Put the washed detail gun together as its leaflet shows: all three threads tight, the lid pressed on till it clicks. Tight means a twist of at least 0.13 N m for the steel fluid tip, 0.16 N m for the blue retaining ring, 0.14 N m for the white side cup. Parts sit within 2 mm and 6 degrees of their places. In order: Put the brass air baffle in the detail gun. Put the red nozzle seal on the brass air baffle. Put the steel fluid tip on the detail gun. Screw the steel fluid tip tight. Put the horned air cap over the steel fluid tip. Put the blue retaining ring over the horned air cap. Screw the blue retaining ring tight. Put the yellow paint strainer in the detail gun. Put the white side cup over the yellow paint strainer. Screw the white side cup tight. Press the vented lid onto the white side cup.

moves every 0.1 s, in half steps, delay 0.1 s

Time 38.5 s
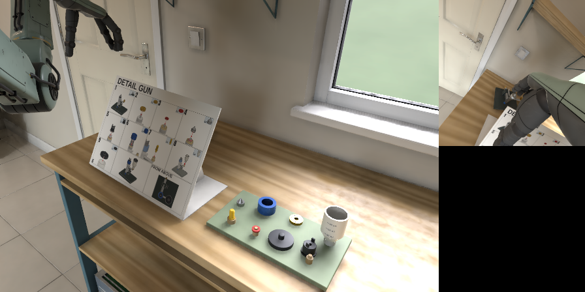C529 R406557489500600500571500570115t519487648i527625649m505626650r484626645e401559404

hold
Rm500498500
Ri497500500m500477498r500488501
Ri495500500m501448482r500451492
Ri493500499m502437455r502430465
Rm502455450r503442438
Rm502481466r503474446
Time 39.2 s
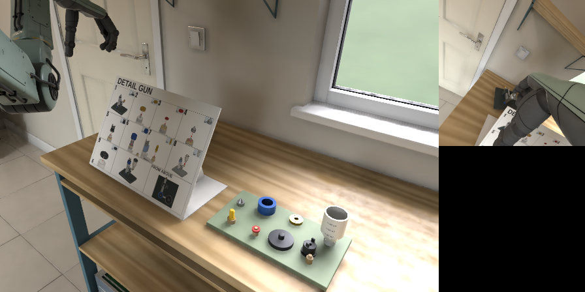C529 R406557489500600500571500570086t519487647i521622649m506562617r484561622e401559404

Rm501496487
Rm500499493r500500492
Ri500501500m500500494
R503490498505498496500t500503501i500497500
R508476491510494490500t500507501i500493500
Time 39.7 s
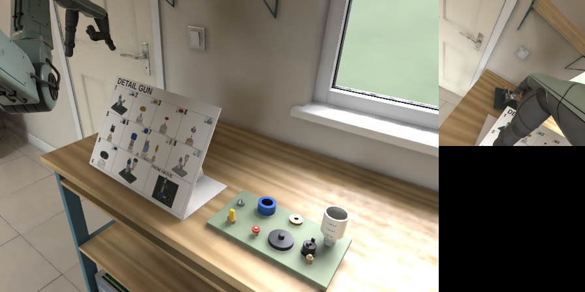C529 R406556489501600500571499571081t520487648i520621650m508553590r486548580e401559404

R525466479515492486500t500510501i500491500
R548464464516492485500t500511500i500491500
R570472450515492486500t500510500i500490500
R584482443515492486500t500510500i500490498
R589492442515492486500t500510500i500490492
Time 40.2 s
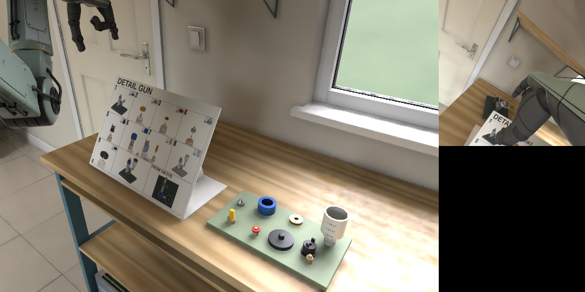C529 R418548481512598515564481574057t520502649i520605650m508553589r486548580e407569396

R590498441515492486500t500510495i501490486
R589504439515492486500t501511488i502491484
R589508439515490486500t501509484i501496492
R590512441516490488500t501507486i501496495
R590516441516490488500t501505491
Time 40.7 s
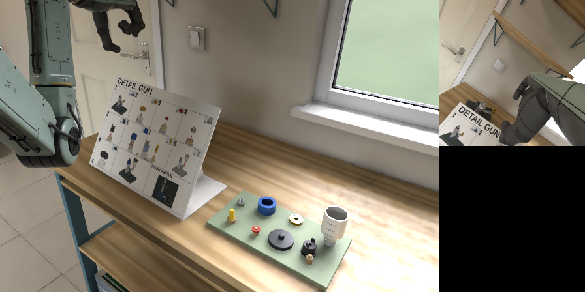C529 R441548466521593530554463575034t521519638i522591633m508553589r486548580e418582383

R589518442514490489500t500501500i500500499
R589520442516490491500t500503500i500498499m500500499r500501498
R586522444514490492500t500500499i500499500m500500501r500500499
R581524448512492493500t500500498i500500499m500500501
R578524450511492494500t500502498i500498499m500500499
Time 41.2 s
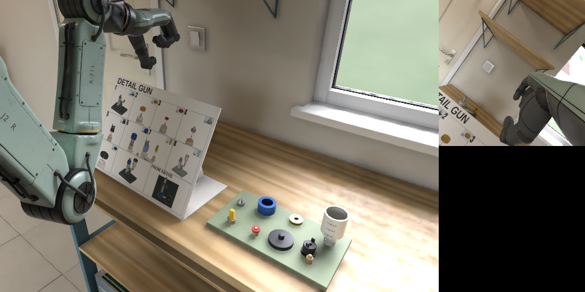C529 R468553450526585546541447574027t522524630i522588631m508553590r486548579e431595354

R574526452511490494500t500501499i500499500m500500499r500500501
R573526454509490496500t500500501i500498500
R574528452508492497500t501500500i500501500m500500501
R574530452505492496500i500501500
R577534453502490499500
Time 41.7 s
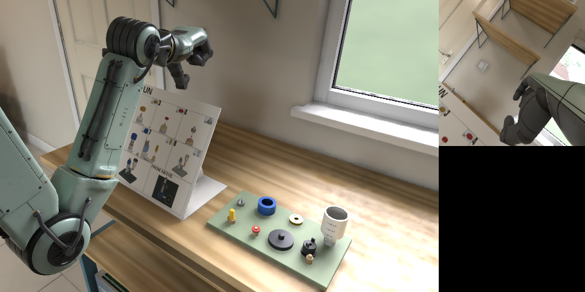C529 R486559438525580555533440572026t522524629i522586630m508553589r486548580e432598340

R580538453498490501500
R581540452496490501500
R583542451494490502500
R583546451490490503500
R583548454488490504500
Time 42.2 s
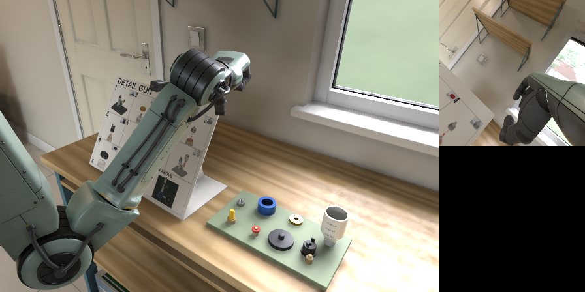C529 R511571423518581556525441577026t522525629i522587630m508553590r486548580e441598335

R581552455485490504500
R577556456482490503500
R575562457482490503500
R573566461482490503500
R567568463481490504500
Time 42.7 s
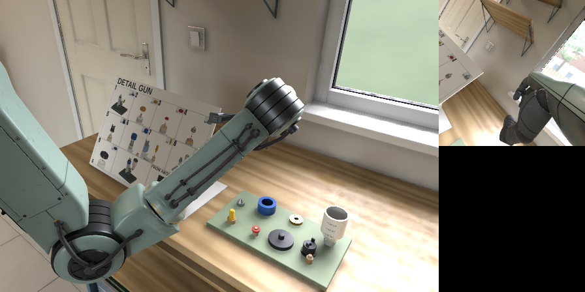C529 R532587410509589545518454587026t522525629i522587630m508553590r486548580e456593335

R564574465480492503500
R559580469480492503500
R553586474480490503500
R543590481480490500500
R534596485480492500500
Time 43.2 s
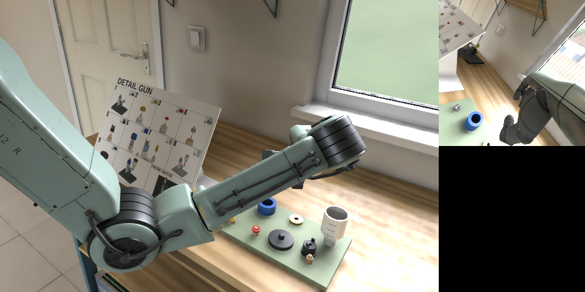C529 R547607401503595531511469594026t522525629i522587630m508553590r486548580e467588335

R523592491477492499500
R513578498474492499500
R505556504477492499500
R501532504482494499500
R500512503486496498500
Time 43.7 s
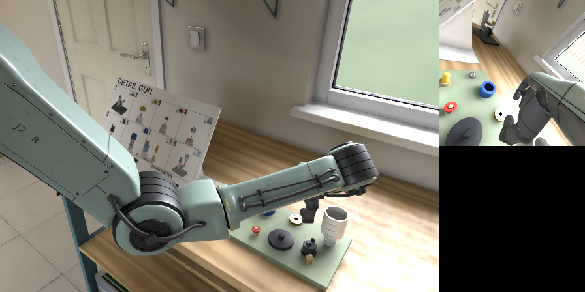C529 R552631399499600509502491600026t522525629i522587630m508553590r486548580e475583340

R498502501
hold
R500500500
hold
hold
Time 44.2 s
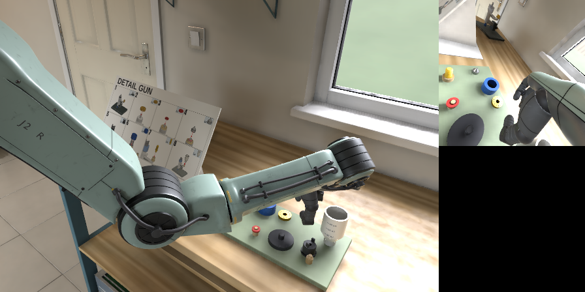C529 R552632399500600505501495600026t522525629i522587630m508553590r486548580e475583341

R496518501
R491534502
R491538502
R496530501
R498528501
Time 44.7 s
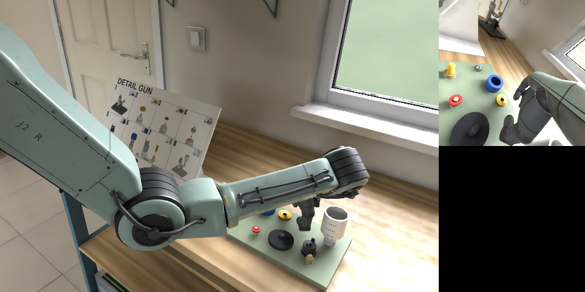C529 R551638399500600505501495600026t522525629i522587630m508553590r486548580e474583341

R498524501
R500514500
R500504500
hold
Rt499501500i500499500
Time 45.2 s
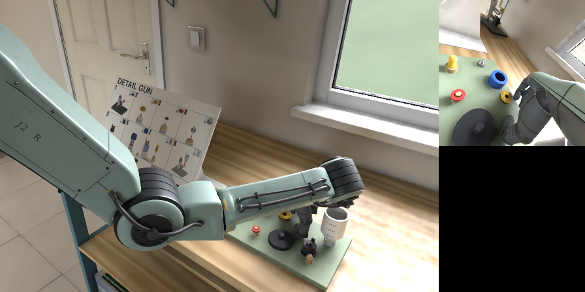C529 R551643399500600505501495600026t523525628i522587630m508553590r486548580e474584341

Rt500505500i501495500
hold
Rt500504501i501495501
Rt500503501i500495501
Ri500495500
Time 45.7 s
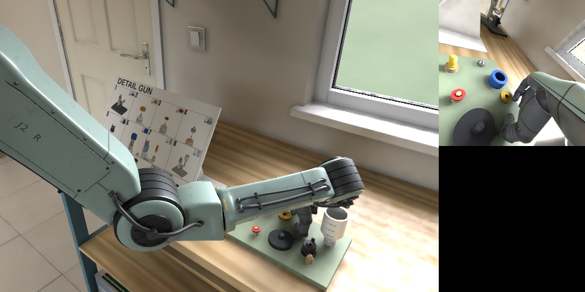C529 R551642399500600505501495600019t522529628i523581631m508553590r486548580e473584341

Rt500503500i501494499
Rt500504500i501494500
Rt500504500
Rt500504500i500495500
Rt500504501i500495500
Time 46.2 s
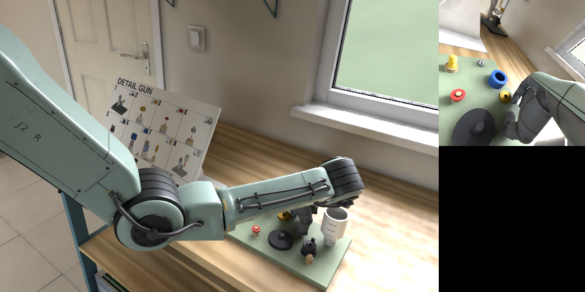C529 R551643399500600505501495600010t522534628i524573631m508553590r486548580e474584341

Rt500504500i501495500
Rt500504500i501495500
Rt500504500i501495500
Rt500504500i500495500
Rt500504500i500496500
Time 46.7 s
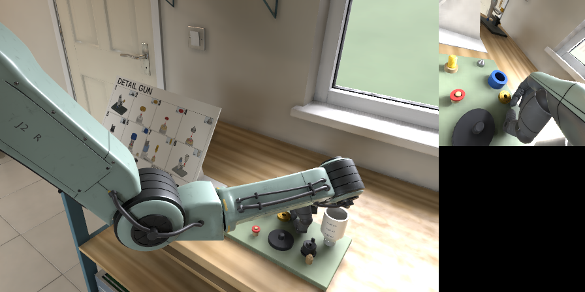C529 R551643399500600505501495600001t523539628i525565631m508553590r486548580e474584341

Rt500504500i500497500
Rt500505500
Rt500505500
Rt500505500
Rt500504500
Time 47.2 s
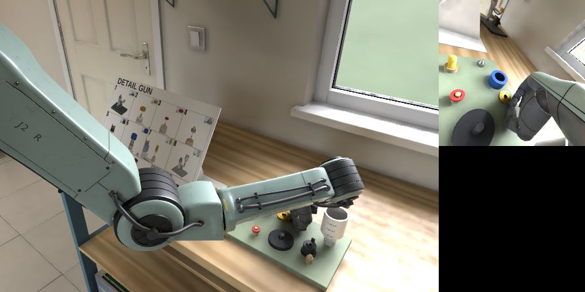C529 R551643399500600505501495600000t522546629i525563630m508553590r486548580e474584341

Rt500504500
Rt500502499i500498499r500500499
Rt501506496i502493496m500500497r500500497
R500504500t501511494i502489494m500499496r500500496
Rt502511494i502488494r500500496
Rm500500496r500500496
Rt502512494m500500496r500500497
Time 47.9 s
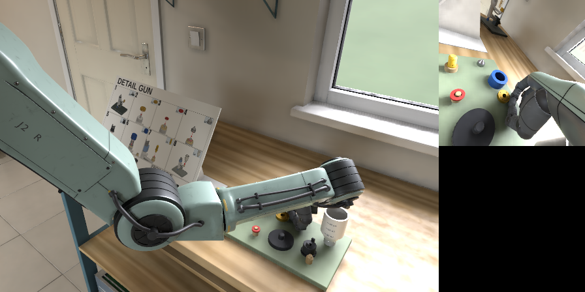C529 R551643399500600505501495600000t522548628i527560629m508552586r487548575e473584341

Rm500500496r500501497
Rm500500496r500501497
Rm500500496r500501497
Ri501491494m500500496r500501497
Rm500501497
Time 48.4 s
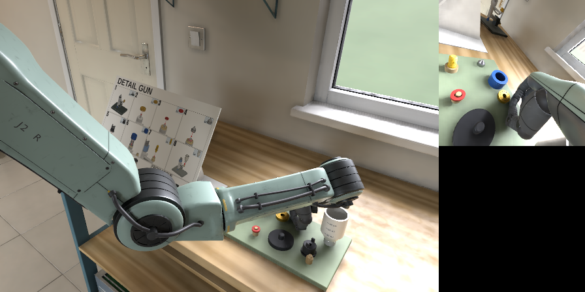C529 R551643399500600505501495600000t522548628i526561630m508552579r486550570e473584341

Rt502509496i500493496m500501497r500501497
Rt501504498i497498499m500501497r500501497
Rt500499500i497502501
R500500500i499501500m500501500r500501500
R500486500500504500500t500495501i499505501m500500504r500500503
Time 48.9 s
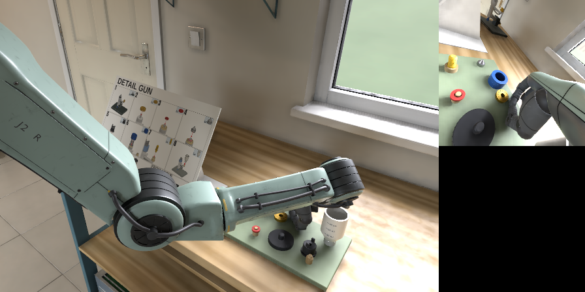C529 R551643399500600505501495600000t522548628i526562630m508553575r486551566e474584341

R498472501500510500500t500486501i498516501m500499507r500498506
R494472502500520500500t500480501i497522500m500497510r500496509
R488480501500530500500t500485499i497519500m500499509r500497509
R487482502500536500500t500490500i498510499m500501508r500500507
R486482505500536500500t500496500r500501504
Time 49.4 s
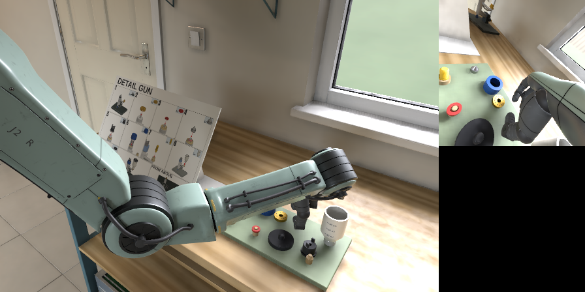C529 R549637399501600505519495598022t522528629i523586631m508551587r487547577e465589339

R486484505500536500500
R485486504500536500500
R485488504500534500500
R488490504500534500500
R490490503500536500500
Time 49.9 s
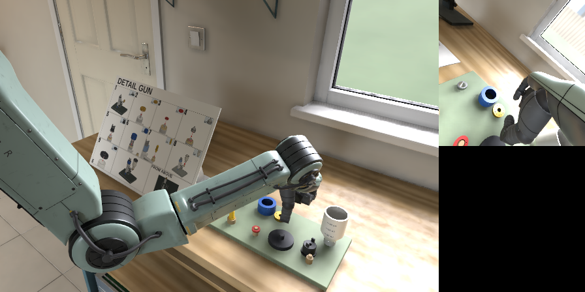C529 R546633400502600504548495587026t522525629i522587630m508553590r486549580e456593338

R490492503500536500500
R491494504499534498500
R491494502499534498500
R491498502500532500500
R494502502500528500500
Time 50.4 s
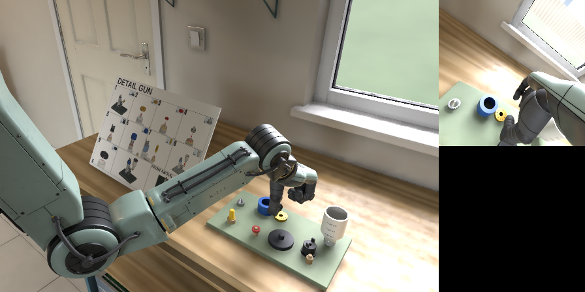C529 R543631401504600503575495566026t522525629i522587630m508553590r486549580e447596338

R498504501500518500500
R498508501500510500500
hold
R500502500
hold
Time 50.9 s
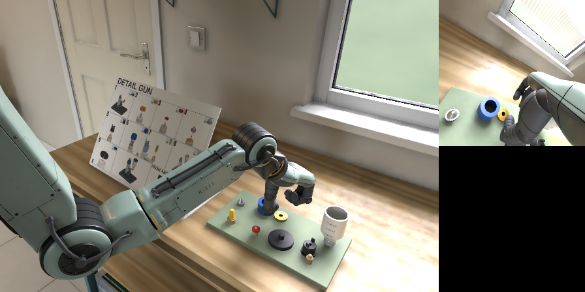C529 R542632401504600503584495554026t522525629i522587630m508553590r486549580e444596338

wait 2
R497518500
R494536499
R496540498
R499532498
R500528500
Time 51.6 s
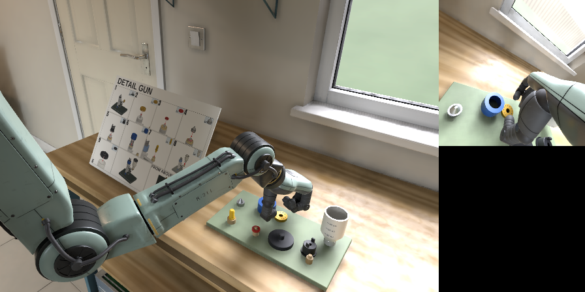C529 R542638401504600503584495554026t522525629i522587630m508553590r486549580e443597337

R500528500
R500516500
hold
Rt500503500i500497500
Rt501504500i501495500
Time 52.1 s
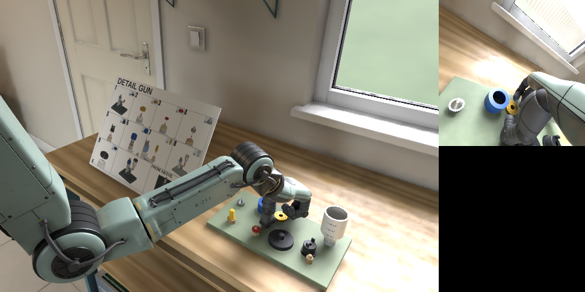C529 R542642401504600503584495554025t522526628i522587630m508553590r486549580e442597337

hold
R501506502t501504501i501496501
Ri500496501
Rt500503501i500495500
Rt500504501i500495500
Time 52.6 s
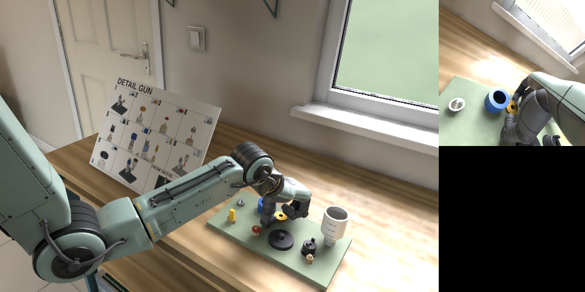C529 R542642401504600503584495554019t522529628i523580631m508553590r486549580e443597337

Ri500495500
Rt501502500i501498499m500500499
Rt501506498i501494497m500500496r500500497
Rt501511496i502489494r500500496
Rt501511496m500500496
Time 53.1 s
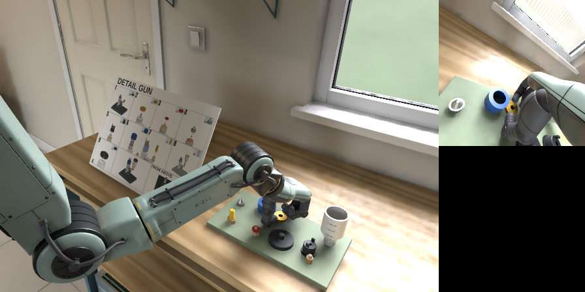C529 R542643401504600503584495554015t522531628i523578631m508553587r486549578e442597337

Rt501512496i502487494m500500496r500500497
Rm500500496r500500497
Rm500500496r500500497
Rm500500496r500501497
Rm500500496r500501497
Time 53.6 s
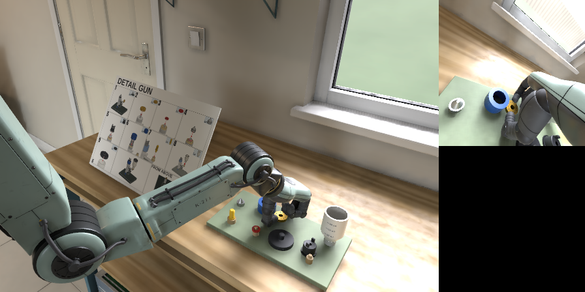C529 R542642401504600503584495554014t522532628i523578631m508553580r486549573e442597337

R500492500500500497500
R498470501501500494500m500501497r500501497
R498438507506498491500
R496412515511494484500
R495402526513492480500r500501498
